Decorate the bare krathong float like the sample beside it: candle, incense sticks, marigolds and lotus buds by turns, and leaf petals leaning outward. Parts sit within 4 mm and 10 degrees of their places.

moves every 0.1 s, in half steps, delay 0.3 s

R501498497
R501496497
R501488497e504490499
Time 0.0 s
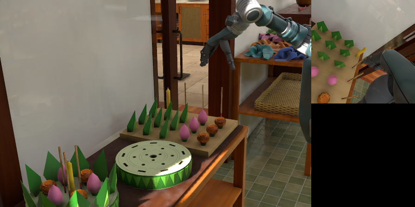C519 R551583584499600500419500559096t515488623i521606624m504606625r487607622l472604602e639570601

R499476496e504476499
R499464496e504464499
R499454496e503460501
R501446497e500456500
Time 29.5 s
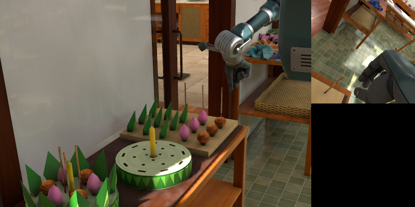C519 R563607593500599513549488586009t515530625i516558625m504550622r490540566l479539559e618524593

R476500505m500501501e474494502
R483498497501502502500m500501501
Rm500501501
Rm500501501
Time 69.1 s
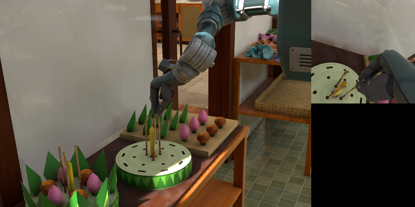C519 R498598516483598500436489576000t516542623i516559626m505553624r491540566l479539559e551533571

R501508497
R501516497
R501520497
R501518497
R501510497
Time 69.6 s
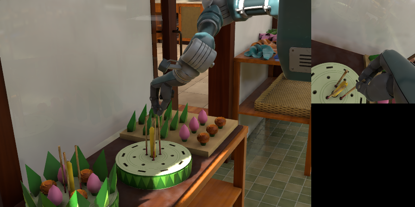C519 R498600516483599500436489576000t516542623i516559626m505553624r491540566l479539559e551534571

hold
hold
hold
hold
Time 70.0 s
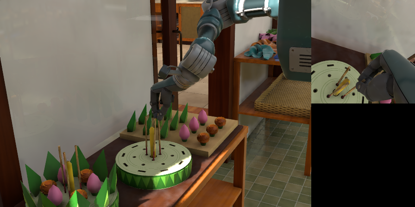C519 R498603516483598500436489576000t516542623i516559626m505553624r491540566l479539559e551535571

Rt500497500i500501500m500499500
Rt501498500i500501500
Rt502498499i499500500
Rt501497500i499500500
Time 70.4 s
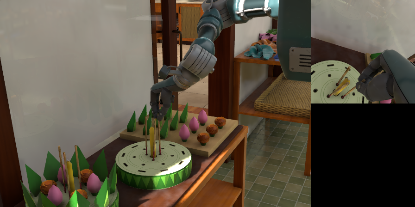C519 R498603516483598500436489576000t516542623i516559626m505553624r491540566l479539559e551535571

Rt499496500i500500501
Rt498494501i500501500
Rt498494501
Rt498494501
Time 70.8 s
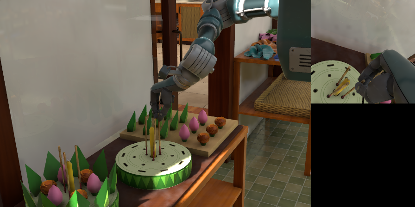C519 R498603516483598500436489576001t517539623i516558626m505552624r491540566l479539559e551535571

Ri500501500
hold
hold
hold
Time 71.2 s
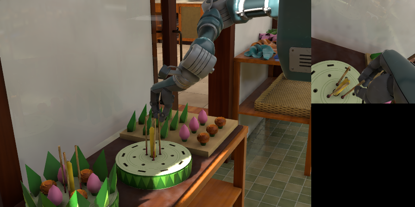C519 R498603516483598500436489576008t515532624i516558625m505552624r491540566l479539559e551535571

hold
hold
hold
hold
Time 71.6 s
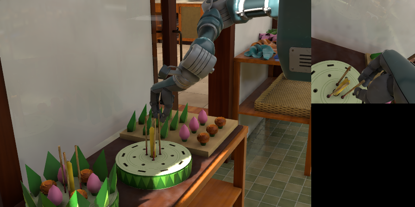C519 R498603516483598500436489576009t515531624i517558625m505552624r491540566l479539559e551535571

hold
hold
hold
hold
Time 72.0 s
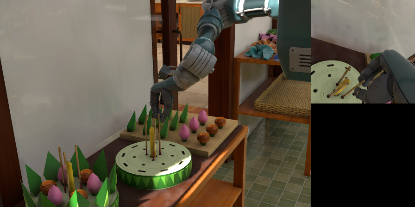C519 R498603516483598500436489576010t515531624i517558625m505552624r491540566l479539559e551535571

hold
hold
hold
hold
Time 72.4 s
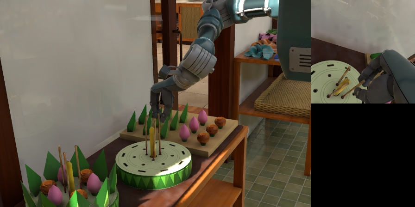C519 R498603516483598500436489576010t515531624i517558625m505552624r491540566l479539559e551535571

R501472497
R501446497
R501440497
R500452496
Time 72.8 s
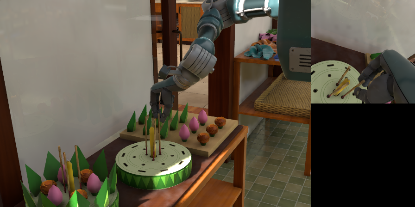C519 R498601516483598500436489576010t515531624i517558625m505552624r491540566l479539559e551534571

R500472496
R501490497
hold
hold
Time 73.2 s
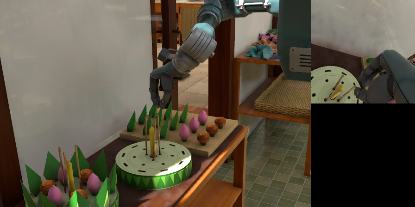C519 R498591515483598500436489576010t515531624i517558625m505552624r491540566l479539559e551528572

hold
hold
hold
hold
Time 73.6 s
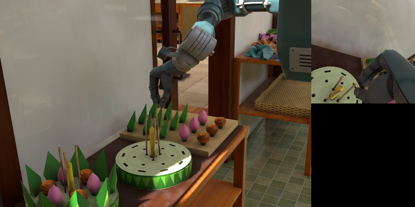C519 R498591516483599500436489576010t515531624i517558625m505552624r491540566l479539559e552528572

hold
R501500497
hold
Rt500498500i500503501m500501500
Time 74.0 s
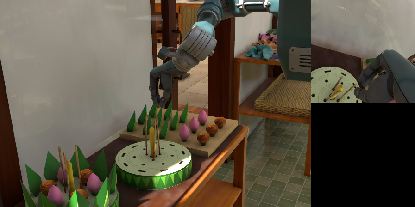C519 R498591516483599500436489576010t515531624i517558625m505552624r491540566l479539559e551528572

Rt500490502i500515503m499509503
Rt500475502i502528503m500522505
Rt500466500i505539499m500542503
Rt501468497i505531497m501542499
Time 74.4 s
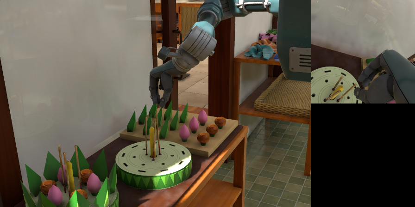C519 R498591516483599500436489576023t514525626i517567628m504558626r491540566l479539559e552528572

Ri505520496m502527497
Rm502514497
hold
hold
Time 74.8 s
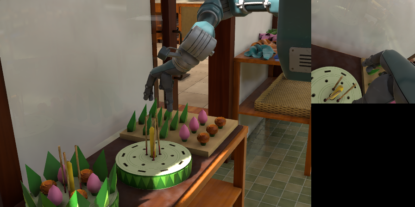C519 R498591516483599500436489576096t515490624i523604625m505602626r491540566l479539559e552528572

R505476502500502500500t500505501i500494501m500494500
R511460513498508501500t500511501i500488501m500489500
R528490542496526500500t500513501i500488501m500489500e525472523
R546536571492540497500t500512500i500489500m500489500e539494530
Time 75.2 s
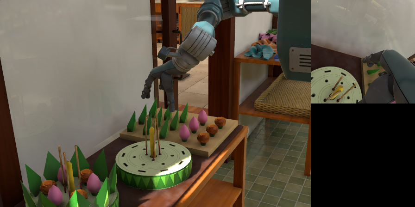C519 R498589516483599500437489576096t515489624i523604625m506604626r491540566l479539559e552527572

R554562587492548497500t500511500i500489500m500488500e554528538
R555568589493550499500t499512500i500490500m500488500e562544540
R554570587494550501500t500512500i500490500m500488500
R552570582492548502500t500504500i500499500m500498500
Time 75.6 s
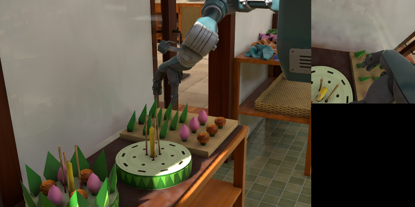C519 R508595532484599500462494592064t515507625i523586626m506587626r491540566l479539559e560527579

R546572571494540501500t501515498i500493499m500493498r499500498l500500498
R539572556496532500500t500501500i500497500m500497500r499500500l500499500
R522562531498520501500t500507499i500495499m500494499r500500499
R507548510t499496501i501500500m500500501r500500501l500500501
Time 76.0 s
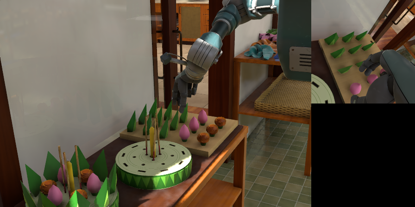C519 R517609547483598500490499600048t515517624i523580626m506580625r490540566l479539559e573536585

R499526498
Ri500501500
Rt500498500
hold
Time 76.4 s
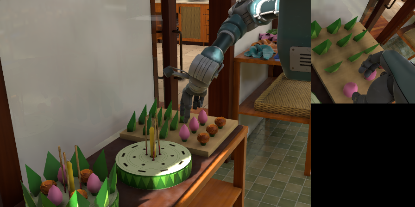C519 R520619552482598500499500600043t515519625i524576625m506576625r490540566l479539559e576541585

hold
R501500497
R498508496
R496526497
R496540497
R498546496
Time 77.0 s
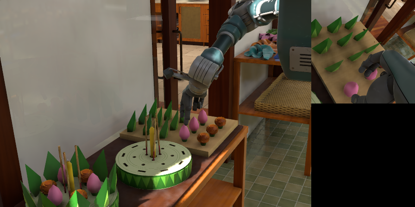C519 R520619552482598500499500600045t515517625i524577625m506576626r490540566l479539559e576541585

R498542496
R500534496
R501522497
R501510497
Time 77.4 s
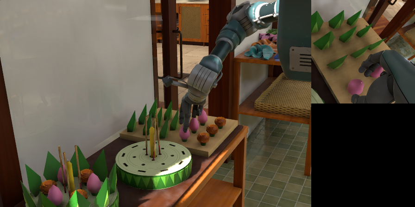C519 R519628552482598500499500600045t515517625i524577625m506577626r490540566l479539559e574546583

R501502497
hold
hold
Rt500506500i500496501m500495500
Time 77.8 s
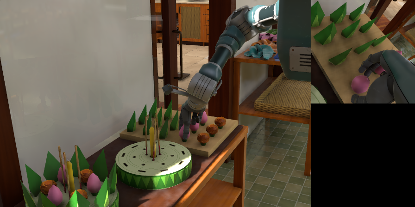C519 R519632552482598500499500600045t515517625i524577625m506577626r490540566l479539559e574548582

hold
Ri500495500m500494500
Rt500505500i500493500m500494500
Rt500505500i500493500m500494500
Rt500505500i500494500m500494500
Rt500502499i500498499m500498499
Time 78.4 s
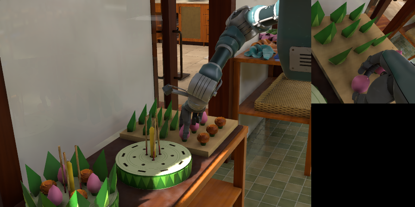C519 R519632552482598500499500600033t515523625i524571626m506570626r490540566l479539559e574548582

Rt501506499i500498499m500498499r500500498l500500499
R501486497r500500497l500500497
R501462497t501507499i500497500m500497499
R491440491500490500500t500506499r500500497
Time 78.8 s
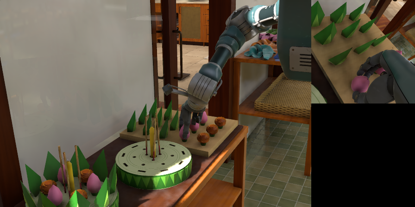C519 R519632552482598500499500600029t515523625i524567625m506568626r490540566l479539559e574548582

R476428478500470500500r500501498l501501498
R456432466500448500500
R439450454500430500500
R431464447500418500500
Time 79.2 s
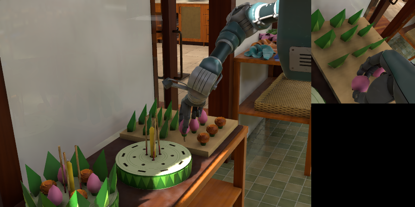C519 R517623551482598499494500600028t515525625i524567626m506568626r490540562l478539556e575541584

R428470444500414500500e490452503
R428470444500412500500e489450501
R426468445498412501500e484452495
R429476446498416501500
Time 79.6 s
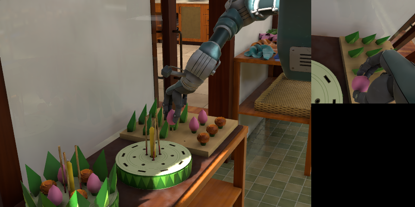C519 R503613540487599490438500579027t515525625i524567626m506567625r490541561l479540555e572532585

R433490451499422503500
R450512462499442503500
R477532480500472500500
R496536493500492500500
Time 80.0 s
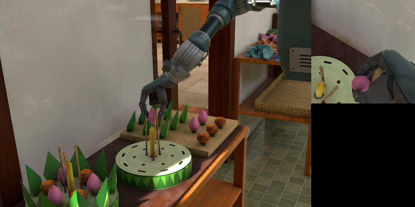C519 R490608530494599484406500535027t515525625i524566626m506567625r490541561l479540555e567523583

R503520496
hold
hold
hold
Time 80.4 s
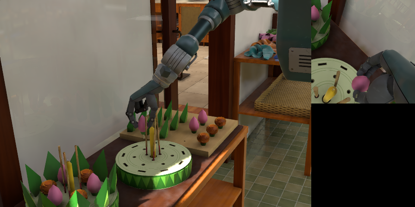C519 R485614526497599483401500516026t515525625i524566626m506567625r490541561l479540555e564525581

R499514498
R501528497
R502532495
R500528496
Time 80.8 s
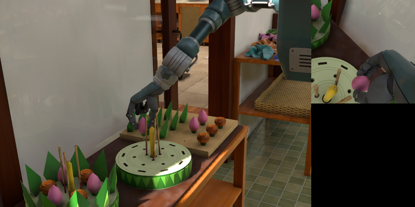C519 R485615526497599483401500516026t515525625i524566626m506567625r490541561l479540555e564526581

R501528497
R501526497
R501526497
R501522497
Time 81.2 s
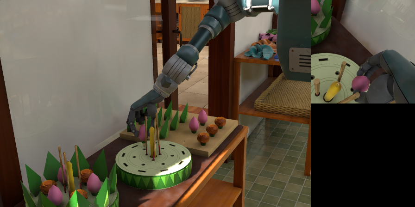C519 R485622526497599483401500516026t515525625i524566626m506567625r490541561l479540555e563531580

R503514496
hold
R502500499
hold
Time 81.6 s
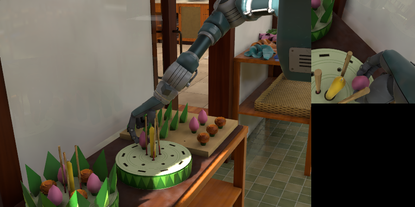C519 R485626526497599483401500516026t515526625i524566626m506567625r490541561l479540555e563535580

Rt501504499i499497499r500501499
hold
hold
hold
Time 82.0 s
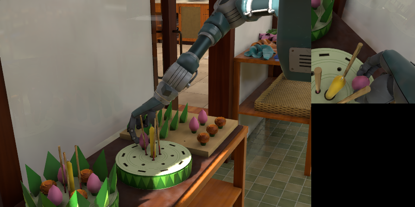C519 R485626526497599483401500516026t515526624i524566626m506567625r490541561l479540555e563535580

hold
hold
hold
hold
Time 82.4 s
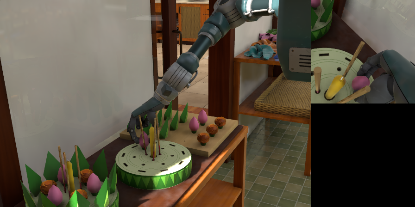C519 R485626526497599483401500516026t515525624i524566625m506567625r490542561l479540555e563535580

hold
hold
hold
hold
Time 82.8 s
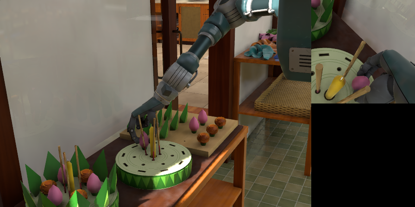C519 R485626526497599483401500516026t515525624i524566625m506567625r490542561l479540555e563535580

hold
hold
hold
hold
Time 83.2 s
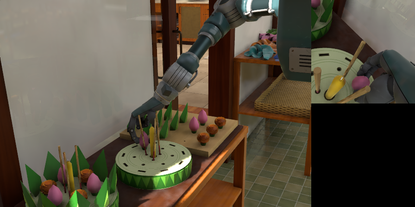C519 R485626526497599483401500516026t515525624i524566625m506567625r490542561l479540555e563535580

hold
hold
hold
Rt499504499
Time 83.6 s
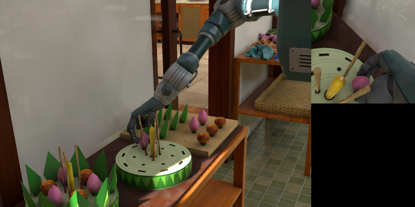C519 R485626526497599483401500516026t515525624i523566625m506567625r490542561l479540555e563535580

hold
hold
hold
hold
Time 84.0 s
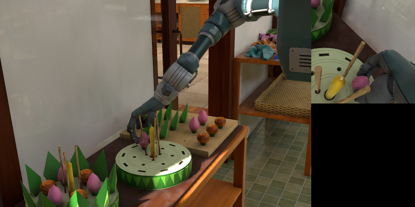C519 R485626526497599483401500516026t515526624i523566625m506567625r490542561l479540555e563535580

hold
hold
hold
hold
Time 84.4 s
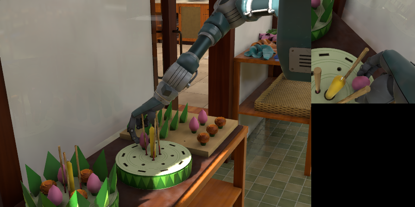C519 R485626526497599483401500516026t514526624i523566625m506567625r490542561l479540555e563535580

R501500497t500502500i500499500m500499500
Rt500499500i500501500m500501500
hold
Rt500498500i500502500m500502500
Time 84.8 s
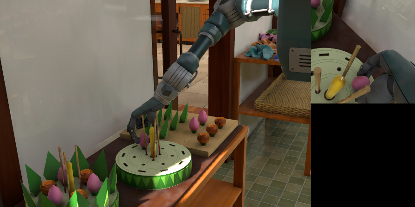C519 R485626526497599483401500516026t514525624i524566625m506567625r490542561l479540555e563535580

R501498497t500498500i500502500m500503500
R501496497t500497500i500504500m500504500
R501494497t500492500i500510500m500509500r500500502l500500502
R501490497t501493500l500499502
R501470497l500499503e496474500
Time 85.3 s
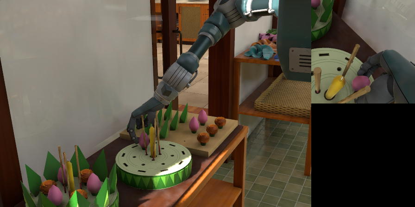C519 R485626526497599483401500516032t514523624i524569625m506570625r490542561l479540555e563535580

R504446498r500500502
R520428504500498500500l500500502
R544428512500496500500r500500502
R576456523500492500500e579474541
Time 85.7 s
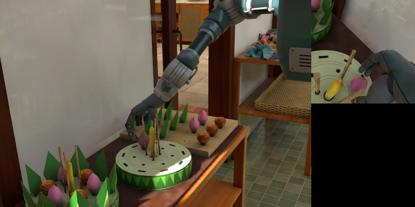C519 R485620526497599483401500516047t515516624i524578626m506578625r490541563l479539558e563530580

R600492531499490498500r500499501e610516546
R612512536499488498500e626530543
R612514536500488500500r500499501e637532533
R611516534500488500500e638524521
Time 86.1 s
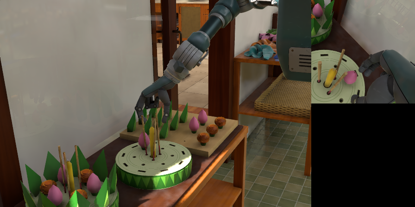C519 R503611532498598483401500511047t515516624i524578626m506578625r490541565l478539559e579525588

R608516533500488500500e631514507
R596528528500490500500e615512499
R578538522500492500500e585516491
R544544512e544518494
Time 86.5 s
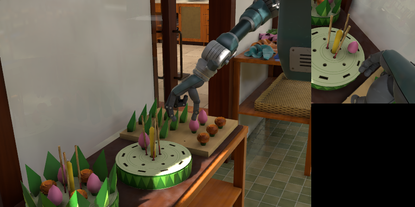C519 R523614540499599483400500503047t515516624i524578626m506578625r490540566l478539559e608530593

R513540505
R499526498
hold
hold
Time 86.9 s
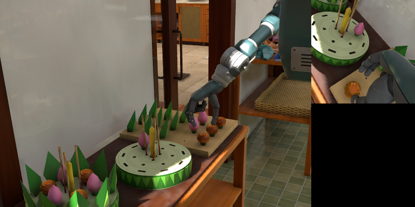C519 R534622544499598483400499499047t515516624i524578626m506578625r490540566l478539559e619534592

hold
hold
R502520499
R504540498e500528496
